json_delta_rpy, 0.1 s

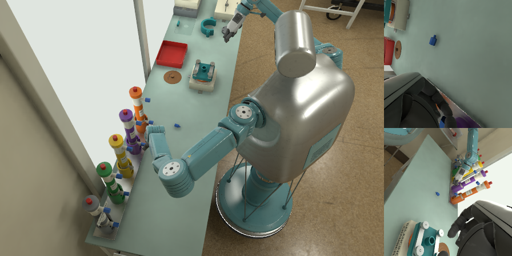R 529 -126 262, 22 6 -97, -26 96 0, 15, tips 17 26 106, 17 68 108, 6 44 74. L 377 478 60, 24 50 -83, -51 79 34, 0, tips 18 -36 107, 19 -52 108, 6 -43 74. Base. Camera -276 762 1254, 42 -36 -83, -61 -79 3

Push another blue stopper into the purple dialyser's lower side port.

{"left": {"position": {"x": 1.4, "y": 1.3, "z": 4.3}, "thumb": {"thumb_x": -0.3, "thumb_y": -1.0, "thumb_z": -0.1}}}
